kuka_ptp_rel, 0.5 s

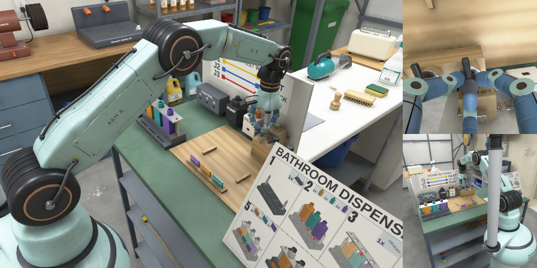R joints 14 47 60 1 69 -51, 624 -153 130, -1 0 -100, 80 60 -1, 16, tips 0 -16 145, 14 8 145, -15 9 145. Torso joints 319. Base. Camera -121 -491 679, 63 51 -59, 63 -78 1

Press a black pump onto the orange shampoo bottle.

PTP_REL {A1 0.07, A2 -2.33, A3 -4.82, A4 -0.03, A5 7.16, A6 0.05}
GRIP(1.5)
SET_thumb({thumb_x 0.0, thumb_y -4.8, thumb_z 5.6})
SET_index({index_x 6.2, index_y 3.5, index_z 8.6})
SET_middle({middle_x -6.4, middle_y 2.9, middle_z 7.8})
